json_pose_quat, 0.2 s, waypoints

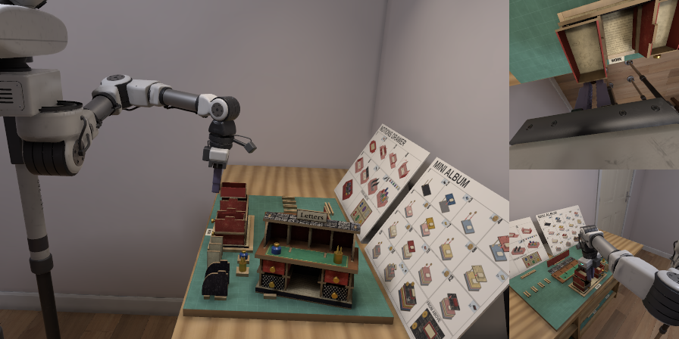R 610 141 127, -9 1 -100, -16 -99 0, 9. Base. Camera 544 -921 506, 15 94 -29, 99 -15 3
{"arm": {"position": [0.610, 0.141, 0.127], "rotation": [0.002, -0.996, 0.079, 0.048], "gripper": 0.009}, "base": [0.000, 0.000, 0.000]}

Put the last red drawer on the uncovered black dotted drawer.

{"arm": {"position": [0.610, 0.141, 0.116], "rotation": [0.002, -0.996, 0.080, 0.047], "gripper": 0.000}}
